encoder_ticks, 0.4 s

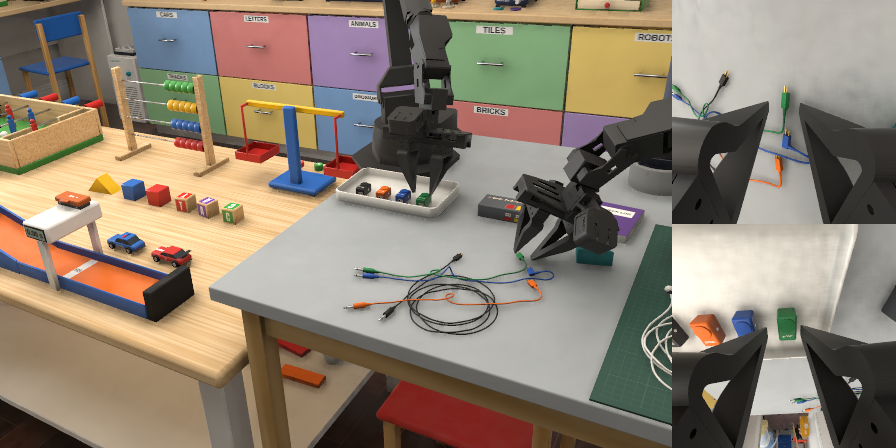R joints 42 -19 150 -15 38 52, 248 -346 796, 25 1 -97, -1 100 1, 30. L joints 60 53 49 14 50 84, 360 -125 780, 8 -50 -86, -48 74 -47, 28. Camera 1213 101 1275, -75 -49 -45, -52 85 -6
2521,1828,3760,1882,2483,2639,30,2731,2654,2607,2207,2612,3000,28

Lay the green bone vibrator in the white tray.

2513,1770,3630,1925,2659,2568,30,2723,2519,2694,2203,2652,3001,28
